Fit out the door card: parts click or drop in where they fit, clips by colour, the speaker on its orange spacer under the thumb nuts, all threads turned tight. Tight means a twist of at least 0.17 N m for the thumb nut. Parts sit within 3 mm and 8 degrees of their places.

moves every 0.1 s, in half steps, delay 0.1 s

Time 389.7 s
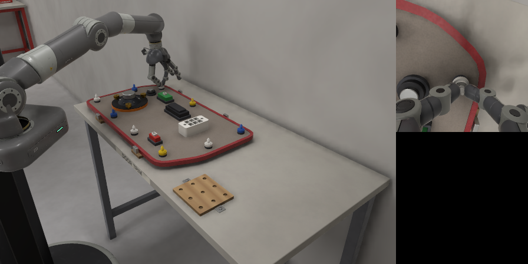C529 R448648646505600507568491572003t500486675i530607671m500512677r470595676e400568554

R500492500
hold
hold
R500496500t500511495i500501500m500482492
Rt500501500m500499500
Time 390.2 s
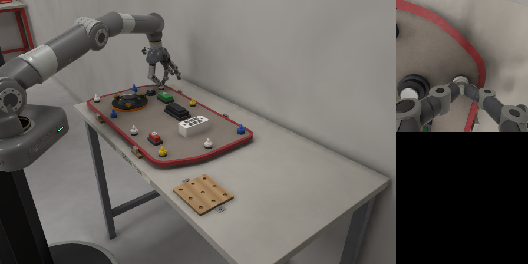C529 R448648646505600506569492572004t500485675i530607671m500512678r470595676e400568554

Rt500499500m500501500
R501494498t500498500i500500501m500503500
R499484497t500497499i500500501m500503499
R499472495t500492500i500504497m500509500r500508496
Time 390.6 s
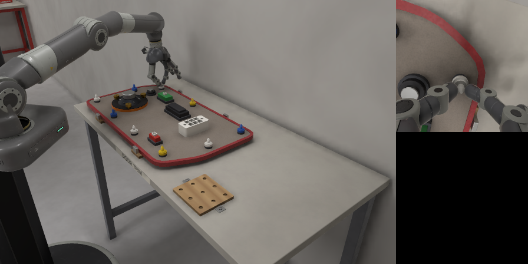C529 R448647646505600506568492572009t500482676i530608670m500514678r470595676e400568554

R491460483t500484500i500507495m500517500r500519490
R483452470t500477500i500511492m500523500r500520488
R475442456t500482500i500511491m500519500r500518488
R468438443i500510492r500512490
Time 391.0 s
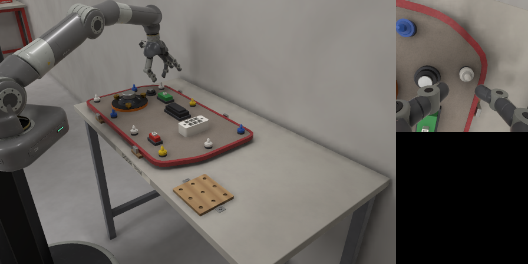C529 R446637641505600507568491572044t500465676i530614666m500533678r470613666e399557550

R465438436t500495500i500508493r500509493
R464438434
R463442435r500503498
R465446436496500502500
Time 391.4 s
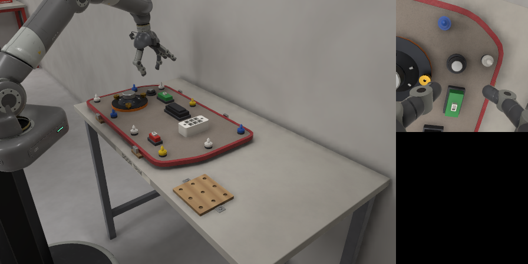C529 R438624627506600507568491572059t500458676i530623658m500540678r470624657e395533537

R468456443i500501499
R473468450
R480486463
R486502476
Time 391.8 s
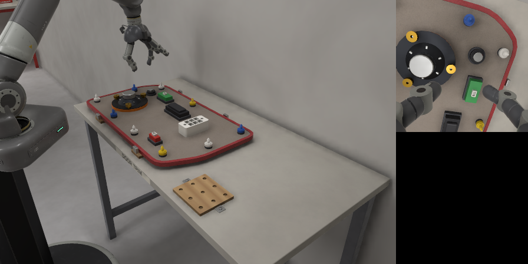C529 R431615615506600507568491572059t500458676i530624657m500541678r470624657e389519525

R494506490
hold
hold
hold
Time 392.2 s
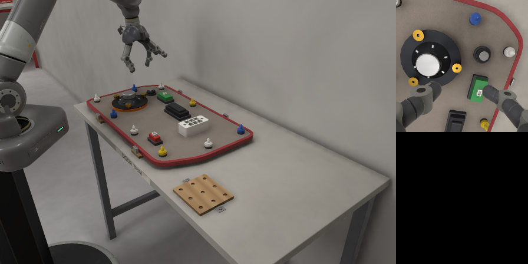C529 R430616613505600506569492572059t500458676i530624657m500541678r470624657e388517523

hold
hold
hold
hold
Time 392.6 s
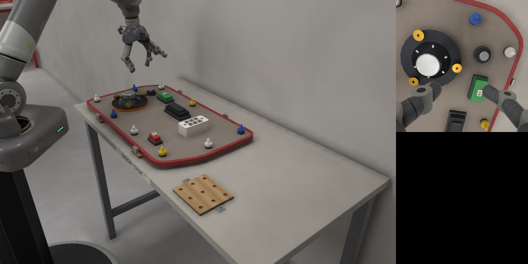C529 R430616613505600506569493572059t500458676i530624657m500541678r470624657e388517523

hold
hold
hold
hold
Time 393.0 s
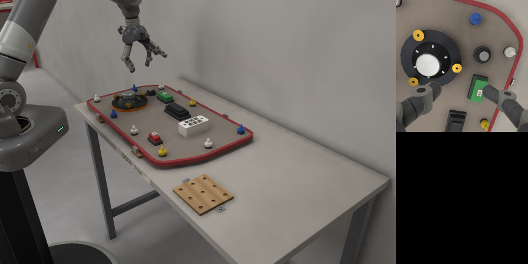C529 R430616613505600506569493572059t500458676i530624657m500541678r470624657e388518523

done
